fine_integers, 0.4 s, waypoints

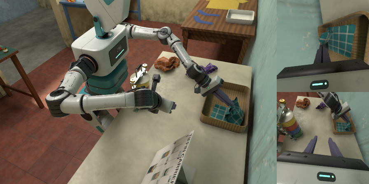R 507 -236 228, 14 69 -71, 98 -20 0, 50. L 783 -4 103, 82 -6 -57, -57 4 -82, 3. Base. Camera 661 -837 855, -33 67 -66, 92 39 -6
50655,-23643,22829,-19557,-16015,-8097,5014,78294,-406,10298,-15921,17103,-8889,258,0,0,0

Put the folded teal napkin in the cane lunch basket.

50651,-23650,22828,-19560,-16018,-8096,5014,76076,-146,7972,-16157,17881,-8426,0,4,-3,-3
